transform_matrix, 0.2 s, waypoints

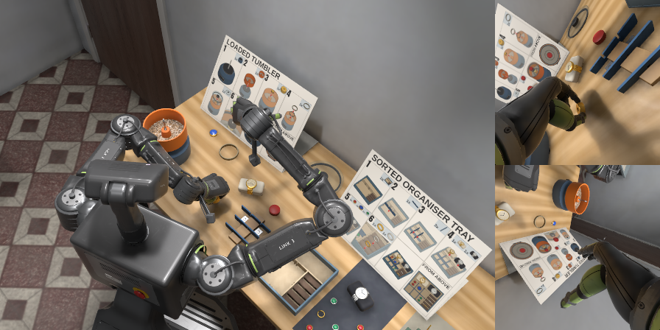R 497 -114 358, 82 -17 -55, -1 95 -31, 96, tips 15 -12 123, 21 106 124, 4 106 125, -13 107 122, -28 104 102. L 360 -25 33, 13 21 -97, -87 49 -1, 11, tips 15 -29 124, 15 -66 125, 6 -44 66, -10 -42 59, -22 -41 53. Base. Camera -410 -534 1522, 51 26 -82, 44 -90 -1
right matrix: -0.578 -0.010 0.816 0.497 -0.260 0.950 -0.173 -0.114 -0.773 -0.312 -0.552 0.358; gripper: 0.096; thumb: 0.015 -0.012 0.123; index: 0.021 0.106 0.124; middle: 0.004 0.106 0.125; ring: -0.013 0.107 0.122; little: -0.028 0.104 0.102
left matrix: -0.475 -0.870 0.131 0.360 -0.844 0.492 0.214 -0.025 -0.251 -0.009 -0.968 0.033; gripper: 0.011; thumb: 0.015 -0.029 0.124; index: 0.015 -0.066 0.125; middle: 0.006 -0.044 0.066; ring: -0.010 -0.042 0.059; little: -0.022 -0.041 0.053
base: 0.000 0.000 0.000

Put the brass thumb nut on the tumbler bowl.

right matrix: -0.578 -0.010 0.816 0.497 -0.261 0.949 -0.174 -0.114 -0.773 -0.314 -0.551 0.358
left matrix: -0.458 -0.888 0.050 0.364 -0.884 0.460 0.080 -0.019 -0.094 -0.007 -0.996 0.036; gripper: 0.000; thumb: 0.015 -0.033 0.123; index: 0.016 -0.062 0.124; middle: 0.006 -0.044 0.065; ring: -0.010 -0.042 0.058
base: 0.000 0.000 0.001
